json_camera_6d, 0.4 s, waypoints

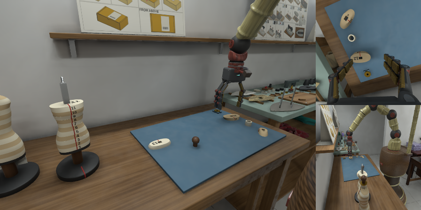R 343 1 790, -2 94 34, -97 7 -23, 103. Camera 355, 1 -94 -34
{"arm": {"position": [0.343, 0.001, 0.790], "rotation": [0.236, 0.339, -0.911, -0.972, 0.065, -0.227], "gripper": 0.103}}

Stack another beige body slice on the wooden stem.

{"arm": {"position": [0.375, 0.014, 0.816], "rotation": [0.293, 0.333, -0.896, -0.956, 0.092, -0.279], "gripper": 0.103}}
